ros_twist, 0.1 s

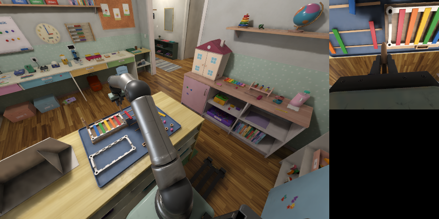R 747 -103 179, 27 0 -96, 0 100 0, 16. Base. Camera -5 94 733, 55 -50 -67, -67 -74 0

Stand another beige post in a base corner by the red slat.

twist: {linear: {x: 0.118, y: 0.071, z: -0.048}, angular: {x: 0.00, y: 0.00, z: 0.00}}
gripper: {position: 0.000}
cmd_vel: {linear: {x: 0.000, y: 0.000}, angular: {z: 0.00}}
